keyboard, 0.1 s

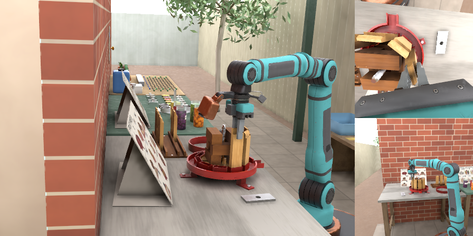R 231 404 1474, 0 100 -1, 44 -1 -90, 15. Camera 594, 1 23 97, 100 -4 0

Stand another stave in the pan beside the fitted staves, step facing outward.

> f2 x15
